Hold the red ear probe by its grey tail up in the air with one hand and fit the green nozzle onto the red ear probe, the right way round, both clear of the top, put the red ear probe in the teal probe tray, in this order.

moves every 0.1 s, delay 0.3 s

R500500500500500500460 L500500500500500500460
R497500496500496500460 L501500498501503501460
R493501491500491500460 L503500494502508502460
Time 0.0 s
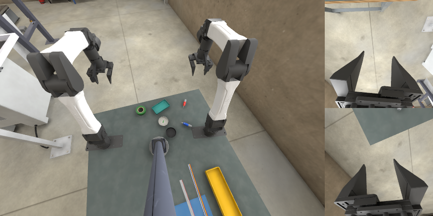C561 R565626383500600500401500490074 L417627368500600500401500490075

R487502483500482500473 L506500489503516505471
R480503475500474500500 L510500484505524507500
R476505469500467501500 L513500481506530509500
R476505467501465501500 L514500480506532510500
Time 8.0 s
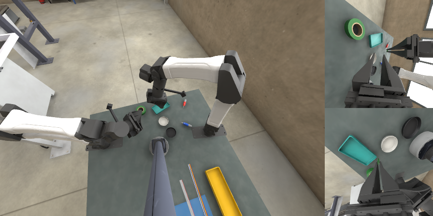C561 R503634329475593474508476403006 L482628318564554554552417522022

R497492518486533501500 L548507513
R497493516486532501500 L540507510501500499500
R500495511488527501500 L529506508
R504497504490521501500 L521504506
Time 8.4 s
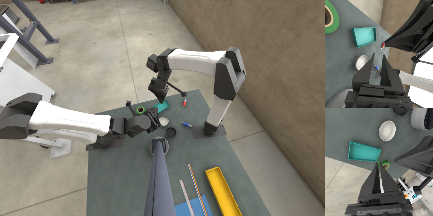C561 R503631336462588473467459415006 L503630325566551555549415520022

R507499496494512501500
R508500491 L505500501
R505500493499502500500
R502500497
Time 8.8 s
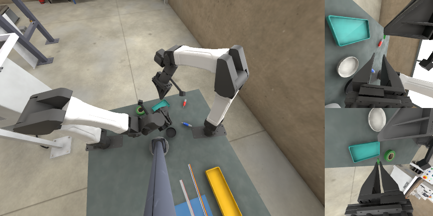C561 R504630339452584474442447438006 L514632328566550556549415519022

R500500499
hold
L500500501499501500500
L499498506496501497500
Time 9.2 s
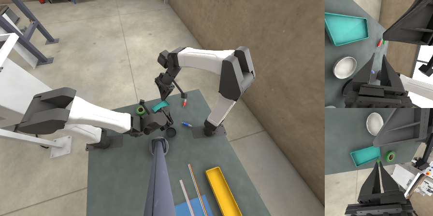C561 R505630337452584474441447439006 L514632328566550556549415519022

L496495511492501494500
L494496513492501494500
L493498512494501496500
L495501508
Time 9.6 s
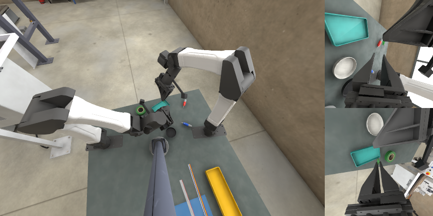C561 R505630337452584474441447439006 L514632329568550554547414521022

L497501504
hold
hold
L498499502500500500495
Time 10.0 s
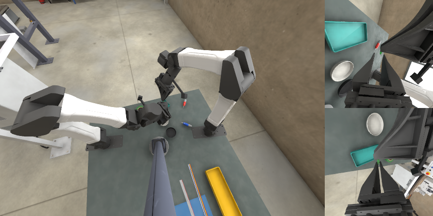C561 R505630337452584474441447439006 L512631333571551550543414527022

L495498505
L494498507500500500495
L494499507
L496500505
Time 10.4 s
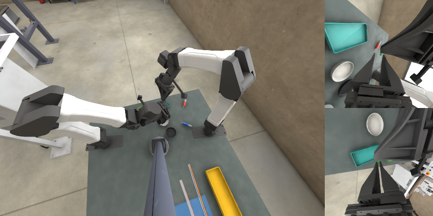C561 R505630337452584474441447439006 L511630334571550550543414527017

hold
L498501501500500501500
L499500501500500501495
hold
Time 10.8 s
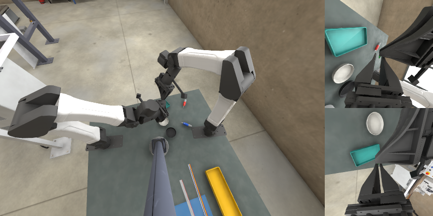C561 R505630338451584475441447439006 L510630336571550549543414527015

L499500501500499500497
hold
L498502501500500501497
hold
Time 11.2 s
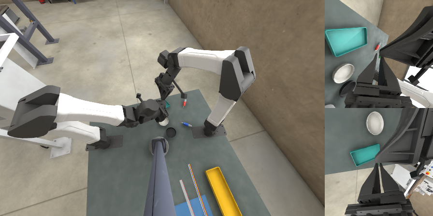C561 R505630338451584475441447439006 L510630336571550549543414527006

hold
hold
R501499498499500500510
R501499498499500500508 L498502500500499501505
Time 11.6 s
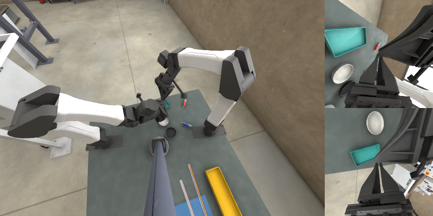C561 R505630338451584475441447439006 L510630336571550549543414526004

hold
hold
R499496502499500500516
R495492509
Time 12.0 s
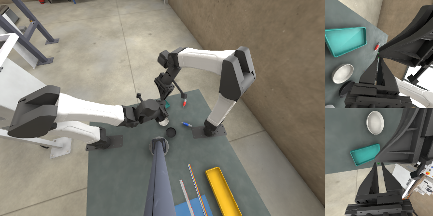C561 R505630338451584475441447439014 L510630336571550549543414526004

R498491516499505497500
R510495521498514491500
R524501521498522485500
R534507518498527482500
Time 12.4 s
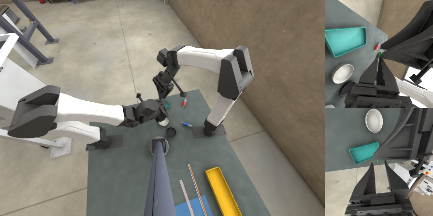C561 R504628342452585477437448442030 L510630336571550549543414526004

R540510513499529482500
R544511508499530482500
R547511506500532482500
R547512504500532482500
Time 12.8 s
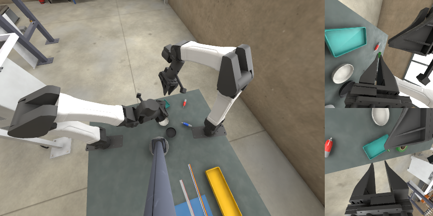C561 R515630348464592487415462465030 L510630336571550549543414526004

R547512503500532482500
R546511501500531482500
R540513500500527485500 L497501501
R529519500500519489500
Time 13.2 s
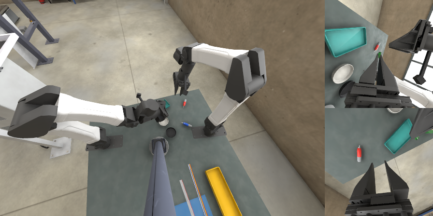C561 R533634349484599497401484504030 L510630336571550549543414526004

R517522500500511494500 L498501501
R508521500
R502515500
R500508500
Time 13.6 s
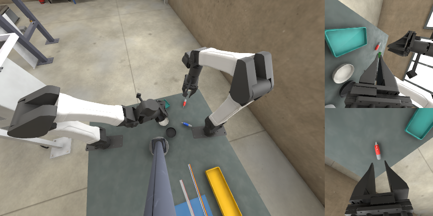C561 R545641350499600500405499530030 L510630336571551549543414526004

hold
hold
hold
R498508503
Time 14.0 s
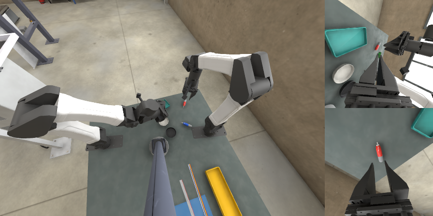C561 R545644349499600500405500531030 L510630336571551549543414526004

R496515505500500499500
R497518504
R498518502
R500516500
R501512500
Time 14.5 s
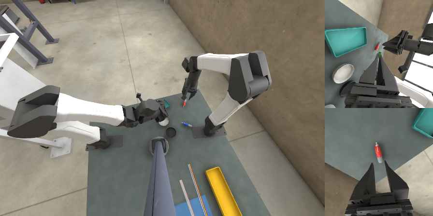C561 R544649351500600500405500531030 L510630336571551549543414526004

R501507500
hold
hold
hold
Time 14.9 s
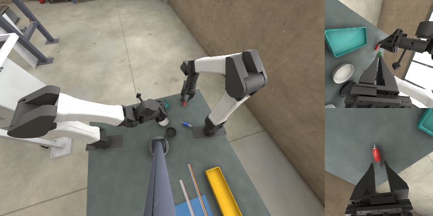C561 R544653351500600500405500531030 L510630336571551549543414526004

R500502500500500500493
R499503499
hold
R500501500500501500493
hold
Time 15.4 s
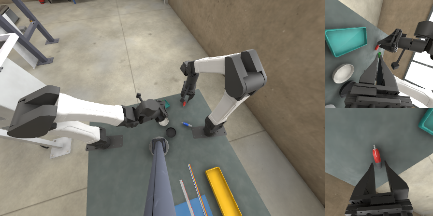C561 R544654350500600500405500531023 L510630336571551549543414526004

R500500500500500500494
hold
R500501501501500500495
hold
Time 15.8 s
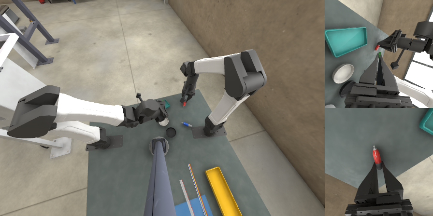C561 R544654350500600499405500532014 L510630336571551549543414526004

R500501500500500500495
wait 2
R499492500
R498481500
R493468503501499501500
R487461506501496502500
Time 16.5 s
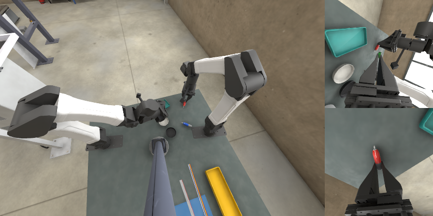C561 R544652350500600500405500532014 L510630336571551549543414526004

R473466509502488505500
R460475512503480508500
R450485513503476509500
R445489514503474509500
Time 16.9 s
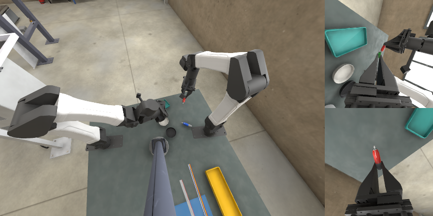C561 R537640353496600502403495522014 L510630336571551549543414526004

R443490514503474509500
R442490513503474510500
R445489508504474511500
R449488501504473511500
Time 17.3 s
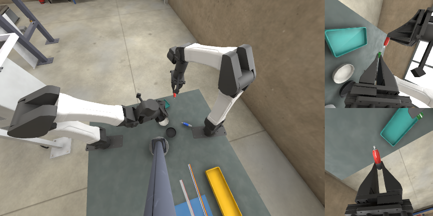C561 R519636358484599503401484493014 L510630336571551549543414526004

R458487490504473510500
R467487480504474510500
R481491476503480508500
R492495478502487505500
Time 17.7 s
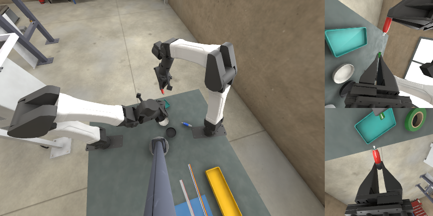C561 R498631359468595500415472455014 L510630336571551549543414526004

R501499482501493503500
R506501486
R505501491
hold
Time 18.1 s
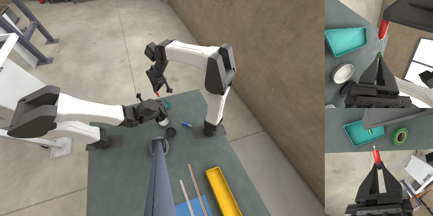C561 R495629352463593497425468442014 L510630336571551549543414526004

hold
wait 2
L498502502499499503500
L497504503498499506500
L497504503498500508500
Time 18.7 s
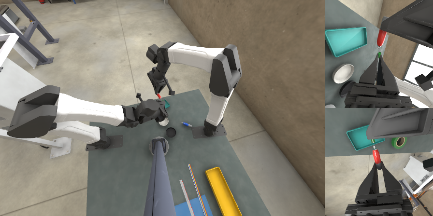C561 R497630349463593497425468442014 L510630336571551549543414526004

L498504502498500507500
hold
L499502500499500502500
hold
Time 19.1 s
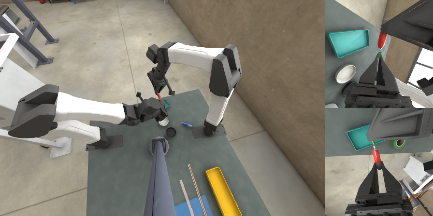C561 R497630349463593497425468442014 L509631337567557548550418528004

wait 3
L499500501
L498500502
L497500503
hold
